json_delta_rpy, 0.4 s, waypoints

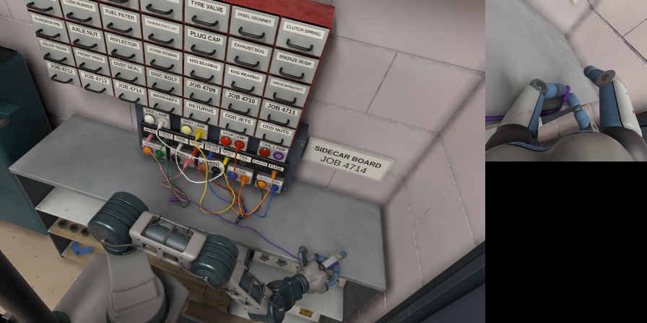R 428 -504 710, 76 -61 -23, -63 -78 0, 6, tips 0 -12 156, 57 0 165, 0 13 157, -100 0 155. Base. Camera -172 -232 1644, 70 12 -70, 31 -94 14

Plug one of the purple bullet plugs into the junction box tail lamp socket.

{"arm": {"position": {"x": -1.9, "y": -0.6, "z": 6.0}, "rotation": {"roll": 0.3, "pitch": 0.3, "yaw": 0.1}, "grip": 0.00, "thumb": {"thumb_x": 0.0, "thumb_y": 28.1, "thumb_z": -19.2}, "index": {"index_x": -12.0, "index_y": 0.0, "index_z": -0.4}, "middle": {"middle_x": 0.0, "middle_y": -41.8, "middle_z": -35.4}, "ring": {"ring_x": -0.3, "ring_y": 0.0, "ring_z": 0.1}}, "base": {"forward": 0.1, "left": 0.0, "turn_left": 0.0}}
